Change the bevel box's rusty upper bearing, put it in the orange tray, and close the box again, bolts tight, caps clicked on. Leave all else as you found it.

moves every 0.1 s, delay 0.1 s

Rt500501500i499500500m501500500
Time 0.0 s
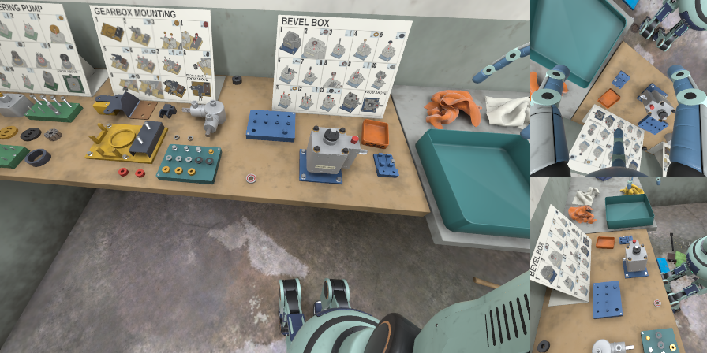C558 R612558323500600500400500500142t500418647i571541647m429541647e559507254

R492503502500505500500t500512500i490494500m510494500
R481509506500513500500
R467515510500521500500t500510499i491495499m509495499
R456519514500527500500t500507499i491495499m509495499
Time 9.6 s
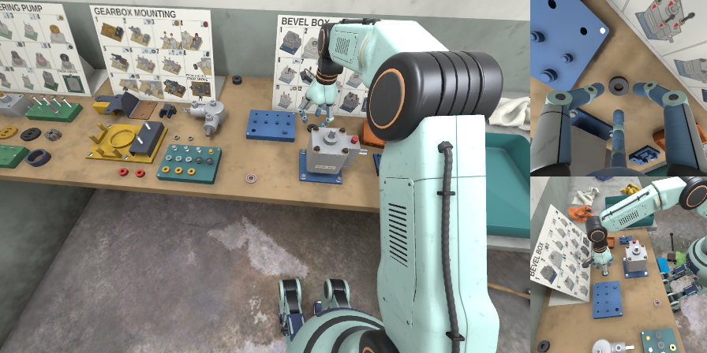C558 R542627386500600500600500508048t500468646i528516646m472516646e547541302

R500475498500506500500t500511500i490494500m510494500
R499461496500511500500t500511500i490494500m510494500
R498453493500516500500t500511500i490495500m510495500
R496452484500518500500t500504498i494496497m506496497
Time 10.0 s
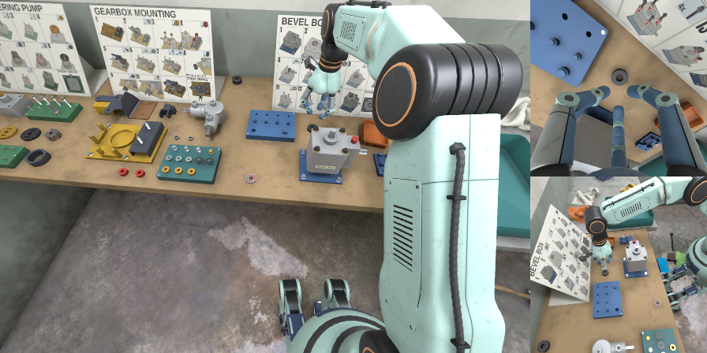C558 R542612384500600500600500493024t500480646i517510647m483510647e547536298

R494456474499518500500t500503500i496498500m503498500
R492467465499518500500t500504498i494496497m506496497
R491478459499519500500t500511496i486492493m514492493
R490489456499519500500t500501500i498499499m502499499
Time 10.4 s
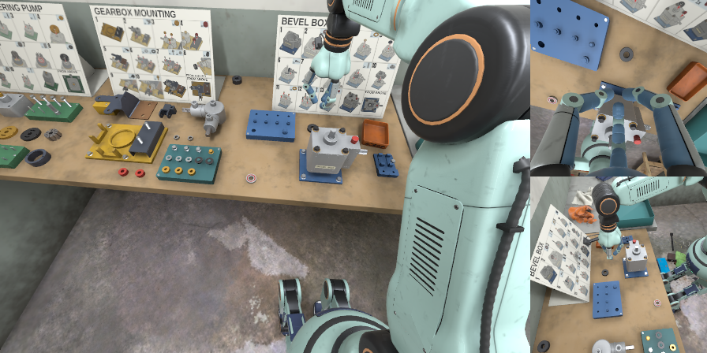C558 R538597370500600500594500465006t500487644i509505643m491505643e546522284

R490497457500518500500t500504498i494497497m506497497
R493507467500516500500t500497502i502502502m498502502
R495516480499513500500t500504499i495497498m506497498
R497520491499508500500t500495503i507504504m493504504
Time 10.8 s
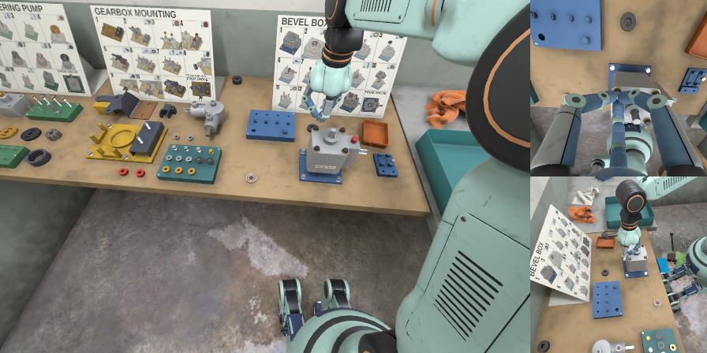C558 R535599356500600501583500444002t500488644i507504643m493504643e546514272

R499518497
R500511499
hold
hold
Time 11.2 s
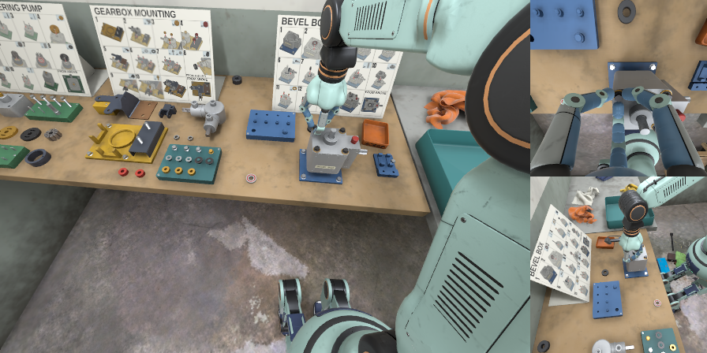C558 R535604355500600500581500442015t500484646i514507646m486507646e546514272

hold
R500500500500499500500t500505500i496498500m504498500
R500500500500498500500
R500500500500497500500t500505500i496498500m504498500
R500500500500496500500t500499500i499500500
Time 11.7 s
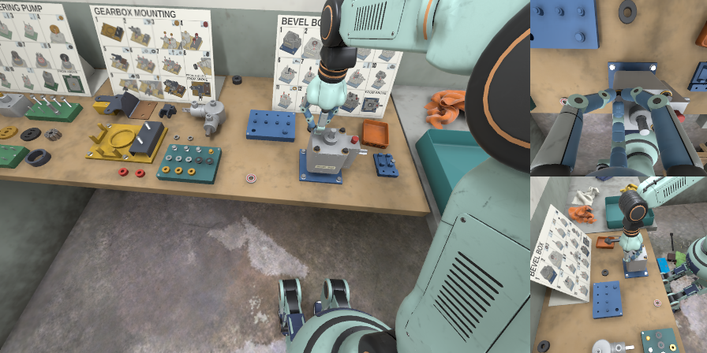C558 R535604355500600500583500444009t500487647i511506647m489506647e546514272

R500500500500489500500t500507497i491495495m509495495
R500501500500480500500t500514492i482490488m517490488
R500501500500476500500t500519489i476486483m523487483
R500500500500476500500i478486483
